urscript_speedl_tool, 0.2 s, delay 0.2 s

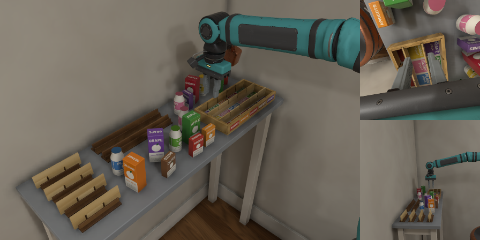R 109 547 933, 0 100 1, -73 -1 68, 30. Camera 685, 0 58 81, 100 0 0

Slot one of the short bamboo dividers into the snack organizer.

speedl(in_tool([0.229, 0.065, 0.009, 0.00, 0.00, 0.00]), a=5)
rq_move(186)
